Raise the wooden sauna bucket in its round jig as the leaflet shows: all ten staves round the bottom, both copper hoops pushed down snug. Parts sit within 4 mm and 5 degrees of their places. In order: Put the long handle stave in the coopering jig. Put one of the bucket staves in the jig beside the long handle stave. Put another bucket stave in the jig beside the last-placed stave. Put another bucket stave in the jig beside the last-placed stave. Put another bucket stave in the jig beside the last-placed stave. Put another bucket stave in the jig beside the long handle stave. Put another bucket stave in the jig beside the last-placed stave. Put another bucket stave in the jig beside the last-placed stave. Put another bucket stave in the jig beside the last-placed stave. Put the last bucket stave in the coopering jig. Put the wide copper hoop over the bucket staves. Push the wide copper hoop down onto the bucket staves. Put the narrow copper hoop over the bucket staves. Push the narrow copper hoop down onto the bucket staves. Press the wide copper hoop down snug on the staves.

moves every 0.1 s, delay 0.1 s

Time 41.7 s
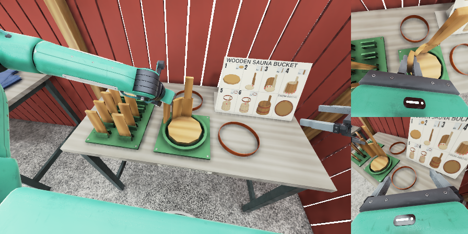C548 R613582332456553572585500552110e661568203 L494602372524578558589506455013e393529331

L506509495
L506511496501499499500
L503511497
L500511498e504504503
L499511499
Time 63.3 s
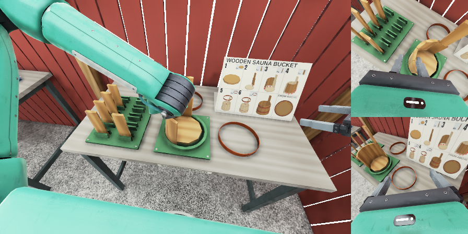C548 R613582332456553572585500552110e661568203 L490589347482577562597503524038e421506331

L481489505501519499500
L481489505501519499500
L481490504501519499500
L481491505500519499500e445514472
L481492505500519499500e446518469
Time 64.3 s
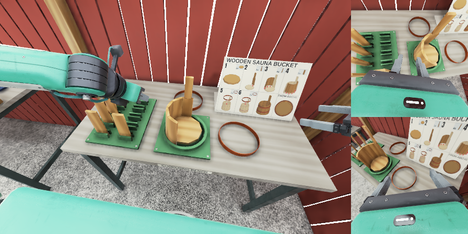C548 R613582332456553572585500552110e661568203 L471581352530575559589500455038e367522304

L480505502500519499500
L479507502500519499500
L480507501500520499500
L480508500500520499500
L480509500500519499500
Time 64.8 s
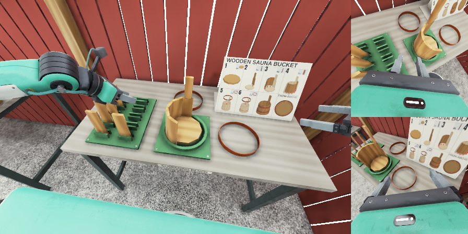C548 R613582332456553572585500552110e661568203 L460584354550574545569498427038e351539287

L480510500500519499500
L480509500500520499500
L479509500500520499500
L479510499500520499500
L479511499500520500500
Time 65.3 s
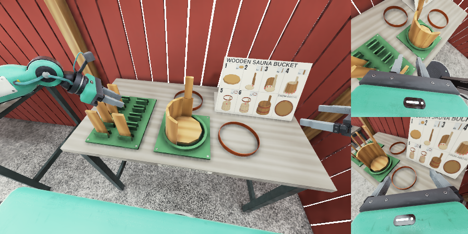C548 R613582332456553572585500552110e661568203 L449589354564573525540496408038e346550278

L480511499500520500500
L480511499499519500500
L479512499499519499500
L479513498499520499500
L483515498499519500500
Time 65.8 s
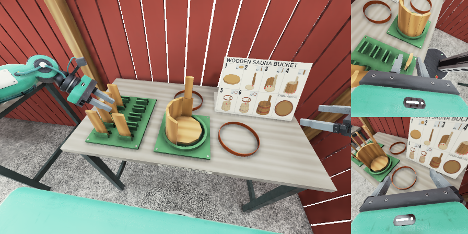C548 R613582332456553572585500552110e661568203 L438595354569572500506495400038e346552278

L490518497499517500500
L496516497500512500500
L500510497
L502504498
hold
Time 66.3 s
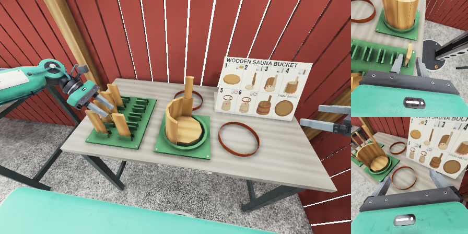C548 R613582332456553572585500552110e661568203 L435602353568572485485494401038e348551283

hold
hold
L508508497
L516516495
L520520495
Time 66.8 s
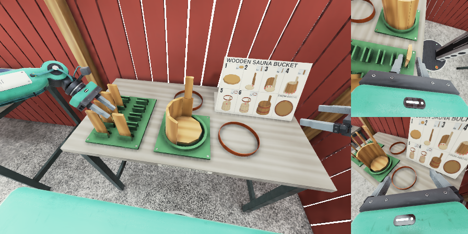C548 R613582332456553572585500552110e661568203 L437604353568572485485494401038e348551284

L518518496
L515514496
L511511497e504496508
L506506498
L502502499
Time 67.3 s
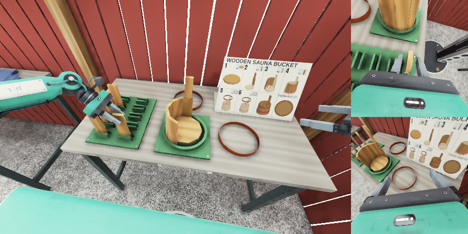C548 R613582332456553572585500552110e661568203 L445612351568572485485494401038e350550289

hold
hold
L499500499500500500462
hold
hold
L500500499
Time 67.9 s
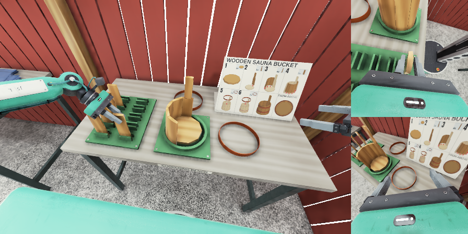C548 R613582332456553572585500552110e661568203 L445612351568572485485494401013e351550290

L500498499
L500489499
L500478499500499500500
L502472498500497500500
L506470498500494500500
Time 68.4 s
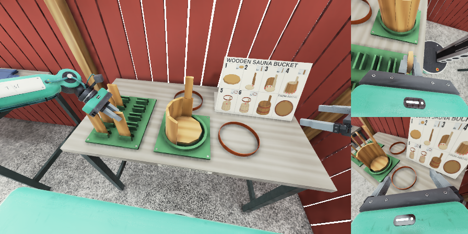C548 R613582332456553572585500552110e661568203 L445608351568572485485494401013e350549289

L512470496500489500500
L518469495500484499500
L522470493500481499500
L523471493500480500500
L524471493500480500500e500490497
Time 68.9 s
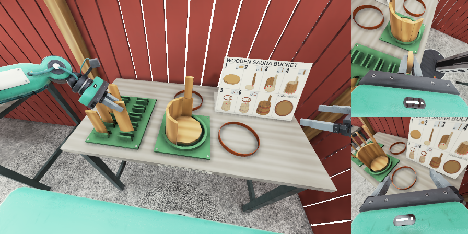C548 R613582332456553572585500552110e661568203 L453592350570572501508494400013e348548284

L525472492500481500500e501487501
L526474492500481499500e505484506
L526476493500480499500e509477510
L528477495500480500500e513470516
L530479495500480500500e518465521
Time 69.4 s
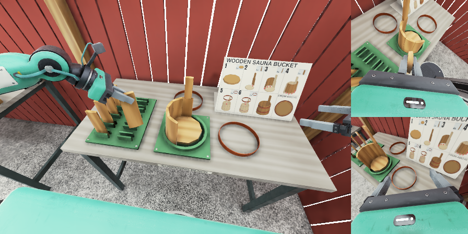C548 R613582332456553572585500552110e661568203 L466578346565572525542494409013e350541285

L531482496500480499500e524461524
L532484497500480499500e531455527
L533487499500480500500e539452530
L534489500500480500500e546452530
L534491500500480499500e552454529
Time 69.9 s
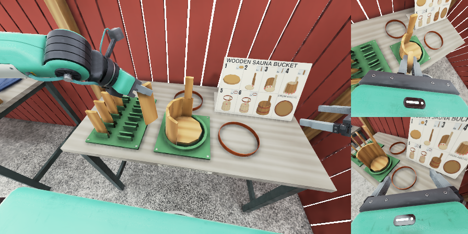C548 R613582332456553572585500552110e661568203 L484569345550572548573495432013e369514302

L534492501500480499500e558456527
L534494502500480500500e563460525
L534496503500480500500e567464522
L535498503500480499500e568469518
L534499503500480499500
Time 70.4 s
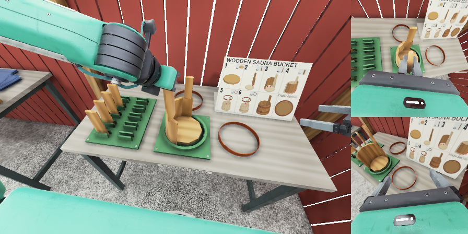C548 R613582332456553572585500552110e661568203 L501565346532572561591494459013e395497312

L534501505500480500500
L533503507500480500500
L531506510500481500500e565491506
L529508512501481500500
L526512516501481499500
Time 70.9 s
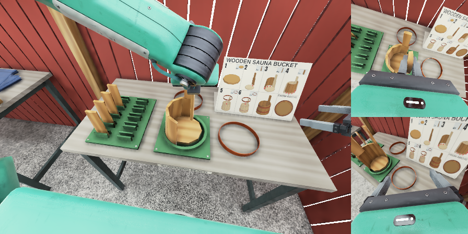C548 R613582332456553572585500552110e661568203 L519567350509572568600494494013e430488318

L522517519501480499500
L515521523500481500500
L509523524500481500500
L502525525500481499500
L499526525501481499500
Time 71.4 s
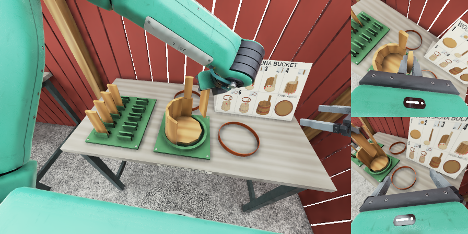C548 R613582332456553572585500552110e660568203 L530576361484572567596494529013e455493323

L497527525501480500500
L497527524500481500500
L497527521500482500500e525525509
L497527518501483500500e522526508
L498526512501487500500e515530512
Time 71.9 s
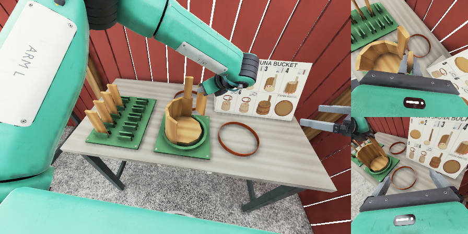C548 R613582332456553572585500552110e661568203 L529591374462572558580494560013e469506329

L498524507500492499500e505529514
L498517503500496499500e501520510
L498509500e501511505
hold
hold
